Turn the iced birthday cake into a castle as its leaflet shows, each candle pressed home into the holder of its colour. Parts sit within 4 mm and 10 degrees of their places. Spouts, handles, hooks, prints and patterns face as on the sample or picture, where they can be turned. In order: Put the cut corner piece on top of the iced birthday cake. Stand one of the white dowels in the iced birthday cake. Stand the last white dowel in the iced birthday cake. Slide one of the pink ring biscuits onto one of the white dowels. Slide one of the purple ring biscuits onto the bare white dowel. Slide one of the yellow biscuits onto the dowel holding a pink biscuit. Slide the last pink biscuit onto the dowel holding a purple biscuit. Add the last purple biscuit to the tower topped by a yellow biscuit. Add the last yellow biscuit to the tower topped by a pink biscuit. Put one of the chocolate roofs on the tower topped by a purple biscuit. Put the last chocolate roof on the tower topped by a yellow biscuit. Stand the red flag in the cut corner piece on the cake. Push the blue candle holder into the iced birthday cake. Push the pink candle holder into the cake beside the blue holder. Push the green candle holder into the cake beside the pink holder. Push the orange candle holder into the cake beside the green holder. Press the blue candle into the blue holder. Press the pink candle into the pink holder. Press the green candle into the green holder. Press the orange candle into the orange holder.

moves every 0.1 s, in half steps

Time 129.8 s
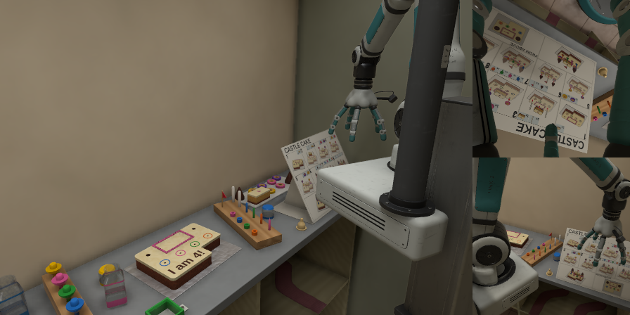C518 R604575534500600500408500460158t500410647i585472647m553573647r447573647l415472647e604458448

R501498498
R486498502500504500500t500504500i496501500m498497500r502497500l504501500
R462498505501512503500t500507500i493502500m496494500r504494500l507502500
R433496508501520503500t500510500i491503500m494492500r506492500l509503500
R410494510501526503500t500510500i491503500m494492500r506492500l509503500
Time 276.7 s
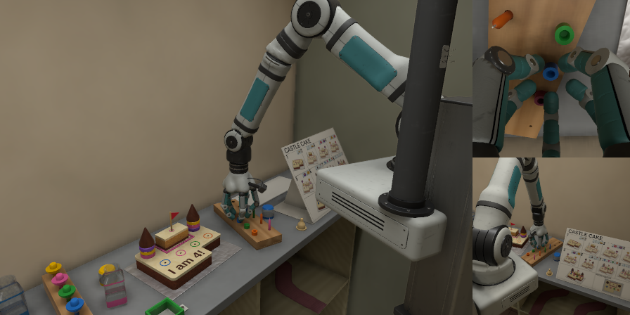C518 R501635498500600500401500514032t500476647i523492647m514519647r486519647l477493647e548486467

R503526499t500505500i495502500r503496500l505501500
R503514499t500503499i495502498m497496498r503496498l505501498
Rt500508497i489504495m493491495r507491495l511503495
Rt500501499i498500499m499498499r501498499l501501499
R503498499t500503498i496501498m497496498r503496498l504502498
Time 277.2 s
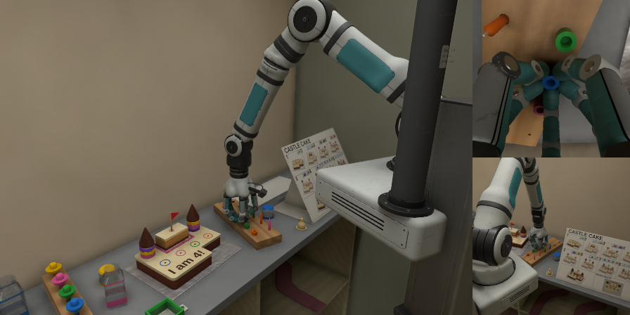C518 R501638498500600500401500514017t500482645i516495645m509513645r491513645l484495645e547489468

Rt500497502i504498503m503504503r497504503l496499503
Ri504499502m503504502
Ri502499502m502503502r499502502l496499502
Rt500503500i497501500r502497500
Rt500505500i496502500r503496500
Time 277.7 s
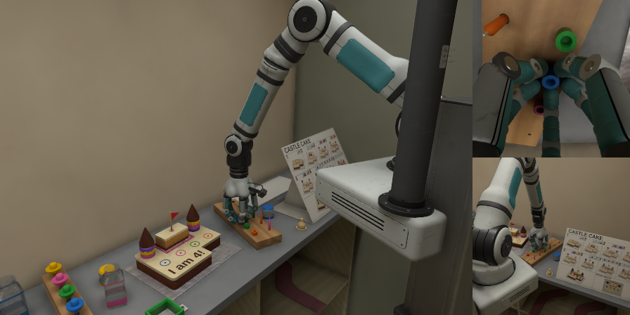C518 R501638498500600500401500514021t500482647i517494647m512516647r490514647l480494647e547489468

Rt500505500i495502500r503496500
Rt500505500i495502500r503496500
Rt500501499i499500499m499499499r501499499l501500499
Rt500505496i493502495m495493496r505493495l508502496
Rt500510494i486504491m491488492r509487490l514504493
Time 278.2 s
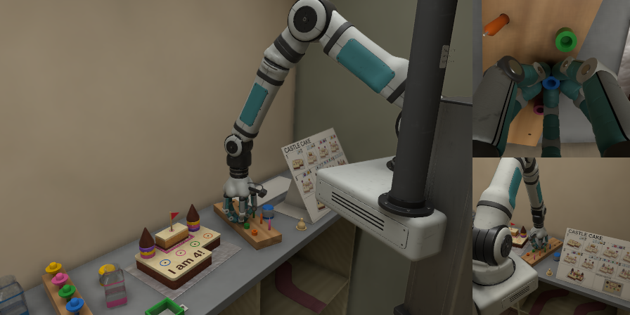C518 R501638498500600500401500514014t500485646i514496646m509513645r491512647l484495645e547489468

Rt500513493i483505489m490486490r512484488l517505491
Rm492489492l512504493
Rl511505493
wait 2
R503478499
R503456499
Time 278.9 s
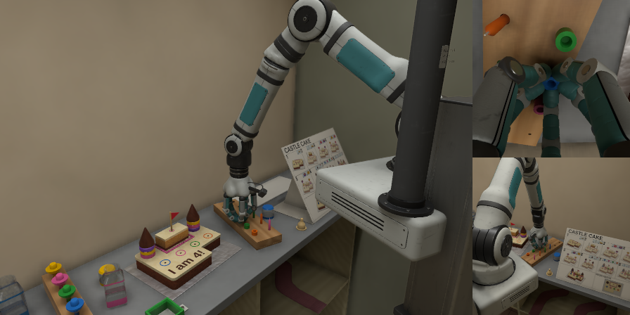C518 R501636498500600500401500514012t500486646i513497645m509511644r491511646l486495644e547488467

R502434496
R496420491
R480422474
R464438452
R449462433500502500500i484503491m491490493
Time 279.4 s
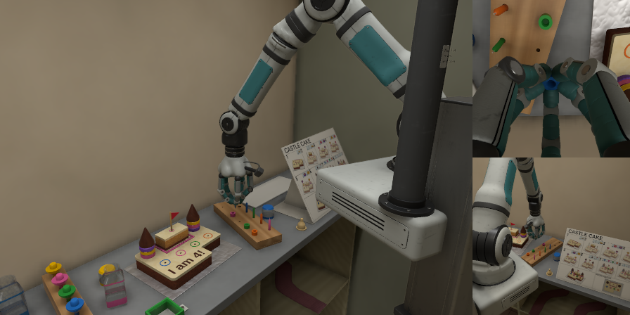C518 R496618492500600500401500514012t500486646i513497645m509511644r491511646l486495644e554478459

R442484425500508500500
R439500422500518500500
R439506422499526502500
R439508422499530502500
R439508422499532502500
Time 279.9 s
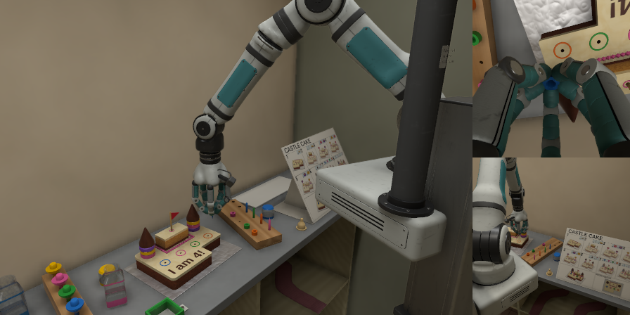C518 R479617472500600501405500532012t500486646i513496646m509511645r491511646l486495644e546481449

R439510422499532502500r513485488l511506493
R439510422499530502500
R438508424500526500500
R440508424500522500500
R441514423499514502500
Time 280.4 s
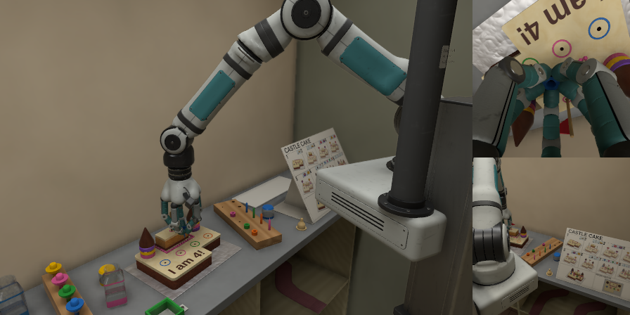C518 R461620450500600501417500556012t500486646i513496646m509512645r492512646l486496644e536489439

R444520429
R461526449
R479528471
R493518487
hold
